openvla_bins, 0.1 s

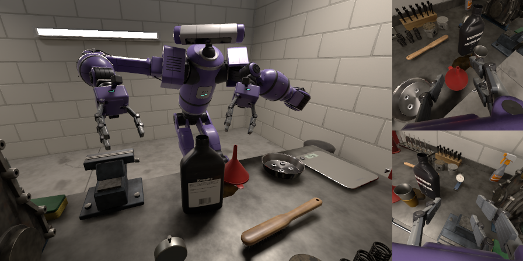R -204 11 499, 46 78 -43, -83 21 -52, 81. L 157 -16 639, -26 90 -36, -97 -24 11, 70. Camera 397, -1 -93 -36

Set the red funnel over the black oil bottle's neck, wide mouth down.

128 128 128 128 128 128 162 126 139 127 128 128 128 117
